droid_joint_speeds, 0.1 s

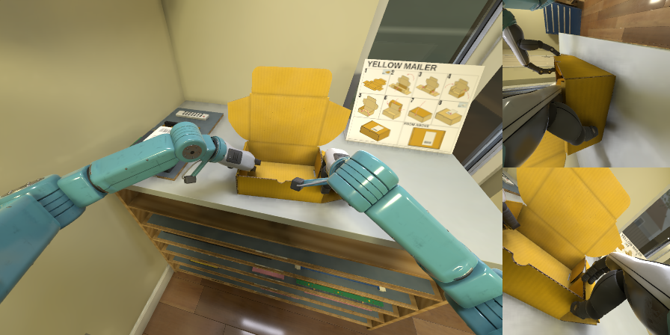R joints 59 19 -53 118 6 -103 58, 546 -81 957, 28 -3 -96, 96 -6 28, 47, tips 15 17 124, 21 76 125, 4 82 125. L joints 63 45 -57 106 59 -50 -50, 596 150 914, 69 7 -72, -4 100 6, 13, tips 15 -32 124, 21 -61 125, 4 -60 125. Torso joints 254. Base. Head 14 43. Camera 170 21 1314, 71 18 -68, 25 -97 0

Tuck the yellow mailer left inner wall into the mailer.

[0.00, 0.00, 0.00, 0.00, 0.00, 0.00, 0.00, 0.40, 0.001, -0.015, 0.000, 0.001, 0.010, 0.001, -0.007, 0.011, 0.001, 0.00, 0.00, 0.00, 0.00, 0.00, 0.00, 0.00, 0.87, -0.002, 0.013, 0.004, 0.005, -0.011, 0.003, 0.000, 0.000, 0.000, 0.000, 0.000, 0.000, 0.00, 0.00, 0.00]
